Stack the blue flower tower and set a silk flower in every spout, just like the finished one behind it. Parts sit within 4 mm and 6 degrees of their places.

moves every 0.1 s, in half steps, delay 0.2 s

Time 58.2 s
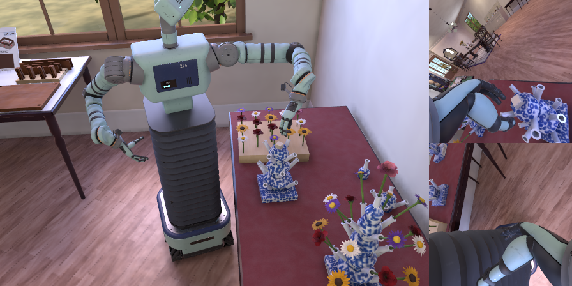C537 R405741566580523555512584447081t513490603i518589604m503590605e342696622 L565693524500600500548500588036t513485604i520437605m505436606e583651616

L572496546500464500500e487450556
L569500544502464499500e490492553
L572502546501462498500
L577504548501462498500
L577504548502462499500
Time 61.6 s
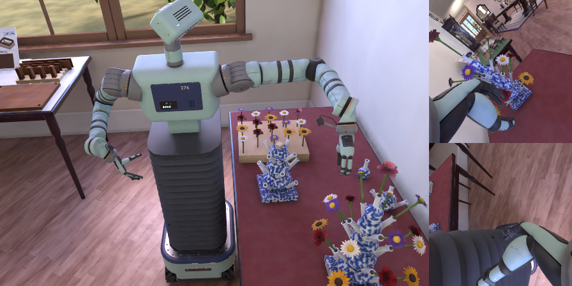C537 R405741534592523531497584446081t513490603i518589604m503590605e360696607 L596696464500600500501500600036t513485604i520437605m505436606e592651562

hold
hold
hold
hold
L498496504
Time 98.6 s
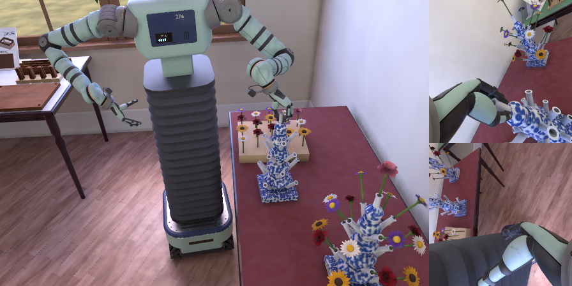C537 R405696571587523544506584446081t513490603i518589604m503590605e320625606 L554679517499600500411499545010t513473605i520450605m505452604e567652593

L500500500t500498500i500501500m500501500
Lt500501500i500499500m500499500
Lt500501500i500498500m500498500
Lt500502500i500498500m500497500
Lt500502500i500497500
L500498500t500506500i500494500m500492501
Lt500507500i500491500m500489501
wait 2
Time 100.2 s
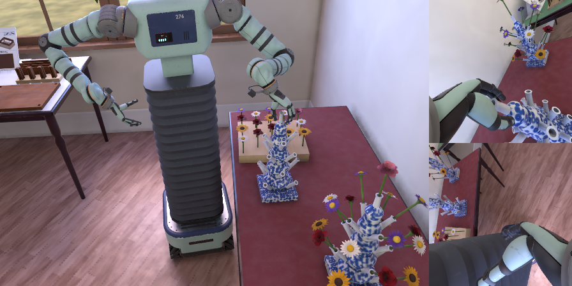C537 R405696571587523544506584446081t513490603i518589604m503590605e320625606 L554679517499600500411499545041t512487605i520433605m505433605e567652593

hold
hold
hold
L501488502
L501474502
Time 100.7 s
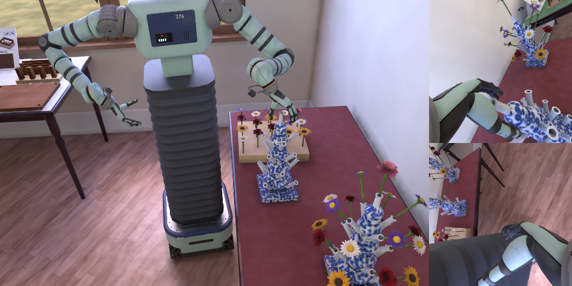C537 R405696571587523544506584446081t513490603i518589604m503590605e320625606 L554679517499600500411499545065t512500605i520422605m505422605e567652593

L502458504500504500500
L503446507500510500500
L513452525500520500500
L525468550500530500500
L530486568501536502500
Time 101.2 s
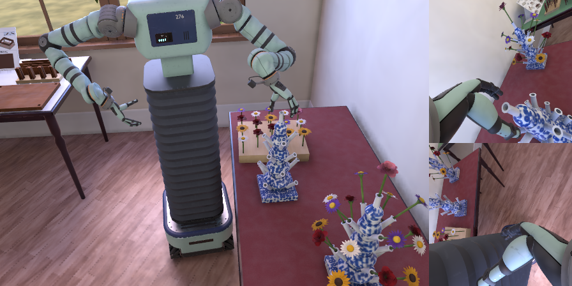C537 R405696571587522544506584446081t513490603i518589604m503590605e320625606 L555669519499600500415499553066t512500605i520422605m505422605e570649594

L531500574501538502500
L529508575500538500500
L525512572500540500500e503484621
L523514571502540499500e491486618
L522518569501538497500
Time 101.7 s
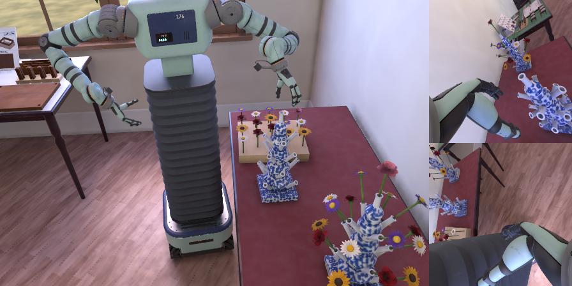C537 R405696571587523544506584446081t513490603i518589604m503590605e320625606 L562669539498600500440499580066t512500605i520422605m505422605e576643625

L519520568500538500500
L517522569500538500500
L516526571500538500500
L516528570500538500500
L512530567502538499500
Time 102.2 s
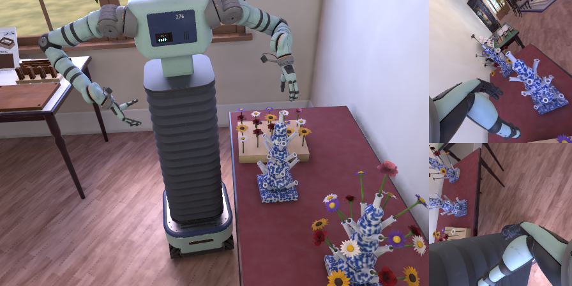C537 R405696571587523544506584446081t513490603i518589604m503590605e320625606 L566674557499600500469499595066t512500605i520422605m505422605e570639649

L508530567502538499500e464474562
L508532567500538500500
L505536566499538498500
L500538564499538498500
L497540563502540499500
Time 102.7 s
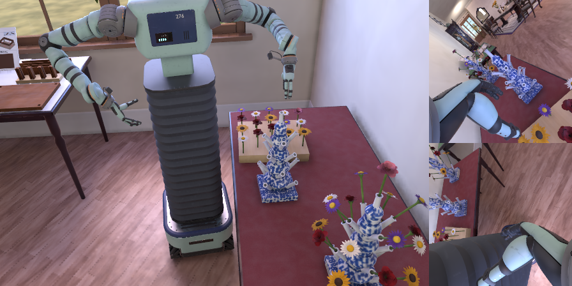C537 R405696572587523544506584446081t513490603i518589604m503590605e320625606 L569684578499600500508500600066t512500605i520422605m505422605e557630671

L496542561502540499500e478494521
L493544558500540500500e476506515
L488546556502540499500e479508512
L485548555502538499500e482510508
L483550551503538501500e486514504
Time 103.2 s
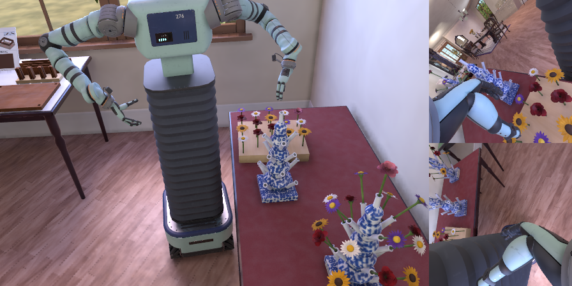C537 R405695572587523544506584446081t513490603i518589604m503590605e320625606 L566697595500600500544500590066t512500605i520422605m505422605e550629677

L482554548502540499500
L481556541502540499500
L479560536502538499500
L483556525500530500500
L490546511500520500500
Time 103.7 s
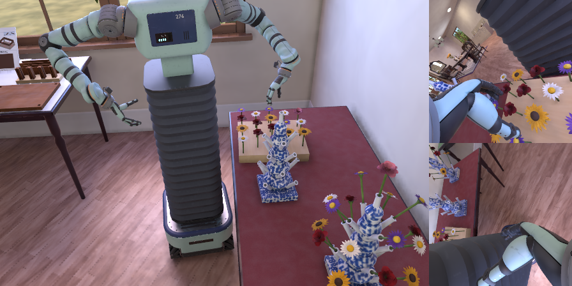C537 R405695572587523544505584446081t513490603i518589604m503590605e320625606 L561713608500600500573500568066t512500605i520422605m505422605e547635676

L495532504502512499500
L500514500
L501502497
hold
hold
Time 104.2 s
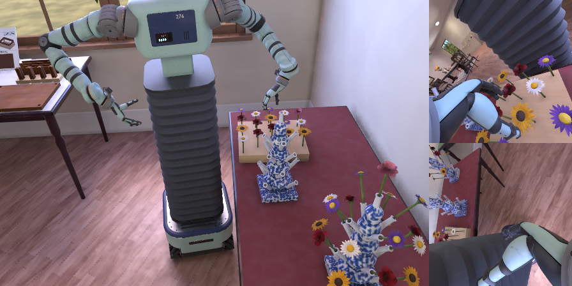C537 R405695572587523544506584446081t513490603i518589604m503590605e320625606 L559720610500600500580500560066t512500605i520422605m505422605e547639674

hold
hold
L502500495
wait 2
L499502498t500501500
L499520498t501500500i500501500m500501500
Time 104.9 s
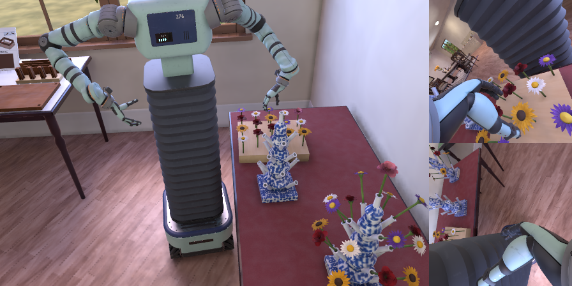C537 R405696572587523544506584446081t513490603i518589604m503590605e320625606 L560721610501600500580499560066t512500605i520422605m505422605e547640673

L500540496501500502500t500495500i500503500m500503500
L500548496t500501500i500501500m500501500
L500546496t500496500i500502500m500502500
L499536498500500500500t500501500i500498500m500498500
L499526498
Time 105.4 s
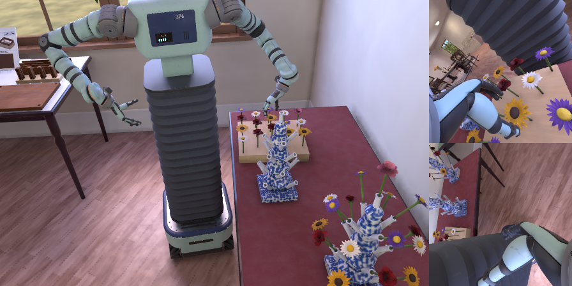C537 R405696572587523544506584446081t513490603i518589604m503590605e320625606 L559731609499600500580500560063t513499605i520424605m505424605e546646669

L499516498
L502506499
L501500497
hold
L499498498
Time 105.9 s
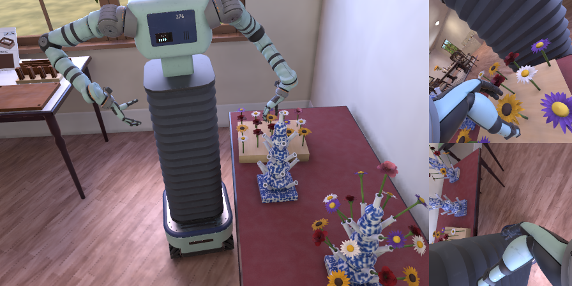C537 R405696572587523544506584446081t513490603i518589604m503590605e320625606 L559735609499600500580500560064t513499605i520422605m505422605e545649667

hold
Li500502500m500503500
Lt500497500i500505500m500505500
hold
Li500505500m500505500
Lt500498500i500505500m500505500
Lt500497500i500505500m500505500
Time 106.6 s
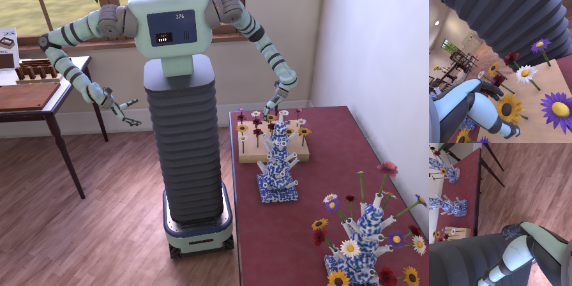C537 R405696572587523544506584446081t513490603i518589604m503590605e320625606 L559735609500600500580500560057t513496605i520427605m505427605e545649667

Lt500502500i500505500m501500500
Lt500501500i500501500m500501500
Lt500495500i500502500m500503500
Lt501487500i500503500m500506499
Lt501485500i500505500m500506499
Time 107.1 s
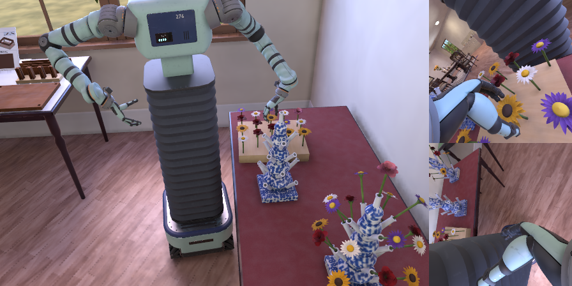C537 R405696572587523544506584446081t513490603i518589604m503590605e320625606 L559735609500600500580500560054t513497605i520431605m505430605e545649667

L501490497m500506499
L501482497t500487499i499507499m500507498
L499474498
L499470498m500507499
L501468497
L502466499
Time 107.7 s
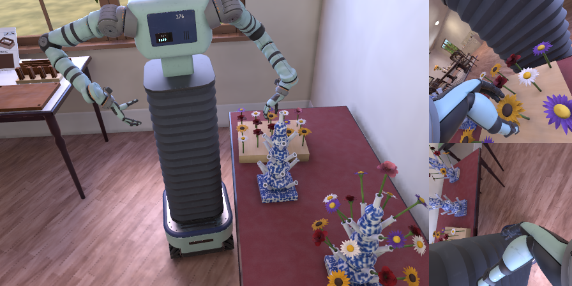C537 R405696572587523544506584446081t513490603i518589604m503590605e320625606 L559732609500600500580500560052t513495605i520431605m505431605e546647668

L501452497
L499440498
L499436498e505462522
L501434497
L499432494500494504500
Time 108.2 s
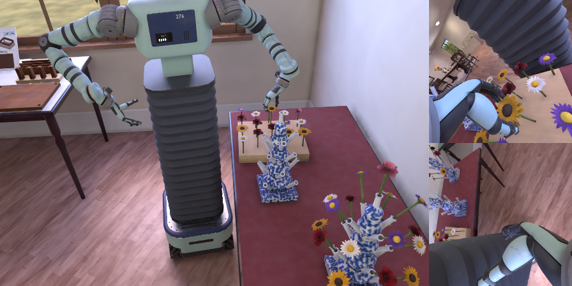C537 R405695572587523544506584446081t513490603i518589604m503590605e320625606 L559719609500600500580500560052t513495605i520431605m505431605e548637674

L498434486499486507500
L497442469499478512500
L493448455499470518500
L492452447500468520500
L489456441499466518500
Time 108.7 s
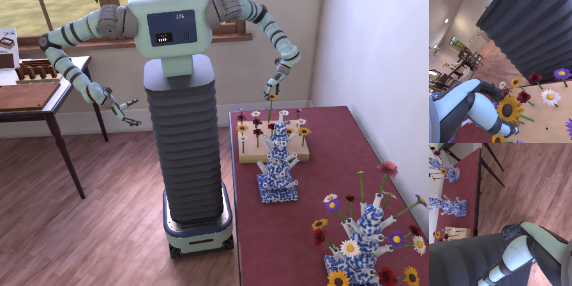C537 R405696572587523544506584446081t513490603i518589604m503590605e320625606 L559702604494600499571505570052t513495605i520431605m505431605e551628677

L488458439498466516500
L489460441499466518500
L491460440499466518500
L493462440498466516500
L503470437498466516500
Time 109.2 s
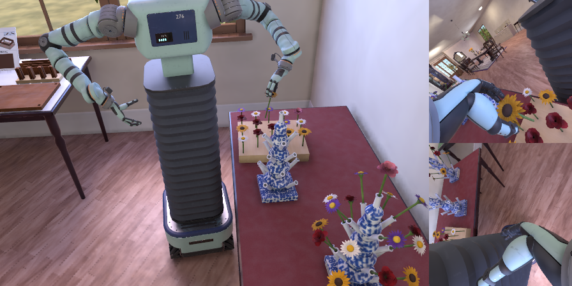C537 R405696572587523544506584446081t513490603i518589604m503590605e320625606 L556690589478597495544515589052t513495605i520431605m505431605e555628674

L515478434497466519500
L530496441497466519500
L544516452498466516500
L552530459500466515500
L553538466498466516500
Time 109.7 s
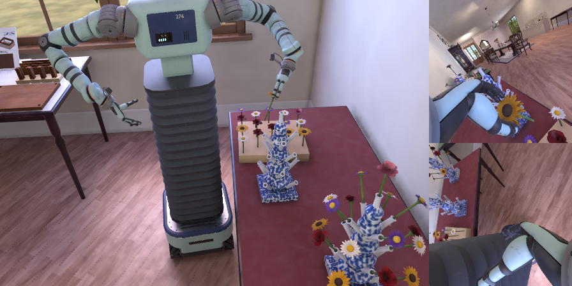C537 R405696572587523544506584446081t513490603i518589604m503590605e320625606 L560685572465592484510521597052t513495605i520431605m505431605e560632667

L552542470498466516500
L550546474500466515500
L548548474500466515500
L547548473500466515500
L545550473500466515500t502486500
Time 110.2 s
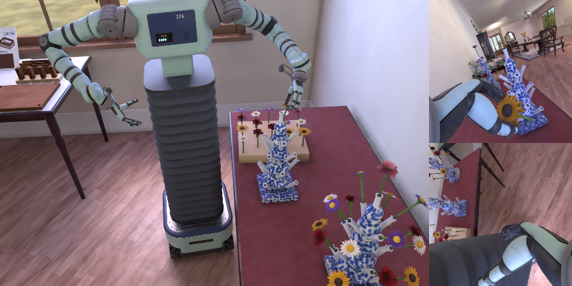C537 R405696572587523544505584446081t513490603i518589604m503590605e320625606 L572695565458586472479521596052t512495605i520431605m505431605e560641662

L542552472502466514500
L537554470502466514500
L530554469499466513500
L512548473500476509500
L497536477502486505500
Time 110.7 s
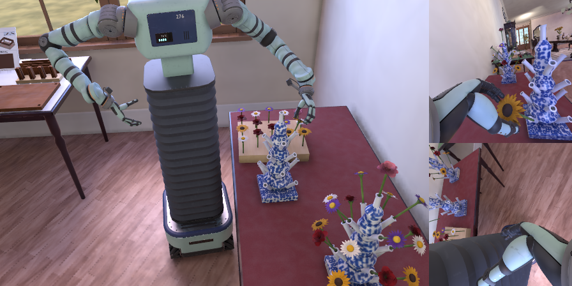C537 R405696572587523544505584446081t513490603i518589604m503590605e320625606 L585710556455578456445514582052t514495605i520431605m505431605e557654650

L492522488
L496508495t500487499
L497502499
hold
hold
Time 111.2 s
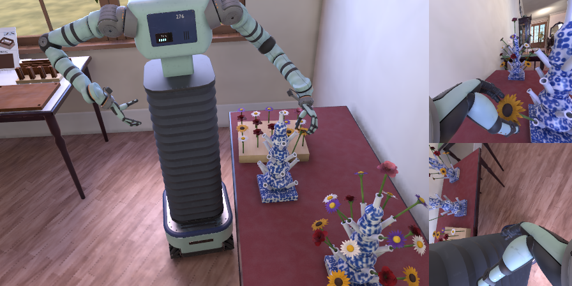C537 R405696571587523544505584446081t513490603i518589604m503590605e320625606 L585717552457577453437512577052t514495605i520431605m505431605e556657647

L498502496501498497500
L497506493500498496500
L493510490
L490516487501500497500
L484522483
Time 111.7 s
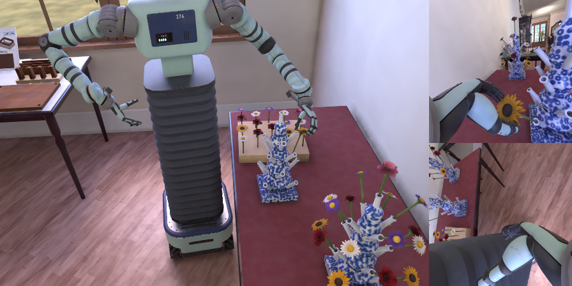C537 R405696572587523544505584446081t513490603i518589604m503590605e320625606 L585718551459578452437513576052t513495605i520431605m505431605e555658646

L480528480
L483528481
L486524484
L488518488t499487500
L492510492
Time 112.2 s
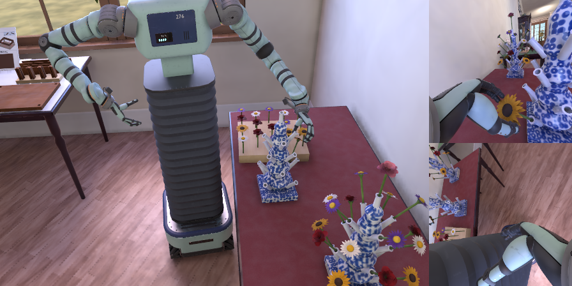C537 R405696571587523544505584446081t513490603i518589604m503590605e320625606 L581725547459578453437513576052t513495605i520431605m505431605e553662642

L496504495
hold
L501500497
hold
hold
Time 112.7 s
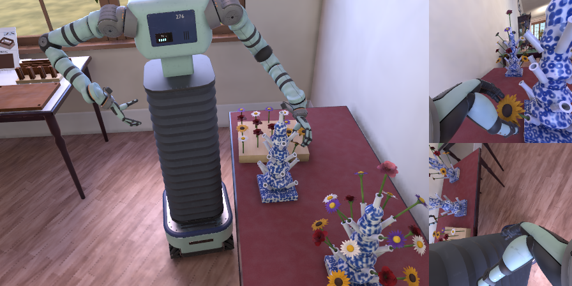C537 R405696571587523544506584446081t513490603i518589604m503590605e320625606 L579728545459578453437513576052t512495605i520431605m505431605e551664639

hold
L500498500503496501500t500493500i500503500m500503499
Lt501500500i500501500m500501500
L500498500501498502500t500501500i500499500m500499500
Lt500502500i500498500m500498500
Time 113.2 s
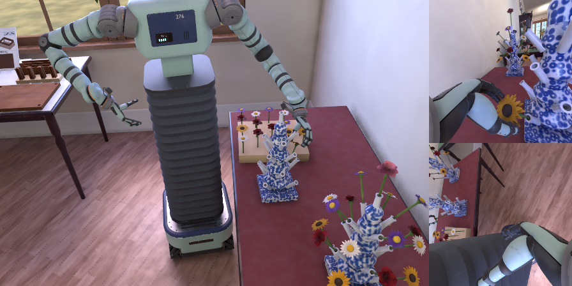C537 R405696571587523544506584446081t513490603i518589604m503590605e320625606 L579728545460578453435512575053t512496605i520431605m505430605e552663640

Lt500502500i500497500m500497500
Lt500502500i500497500m500497500
Lt500508500i500489500m500489500
Lt500509499m500488500
Lt500506500
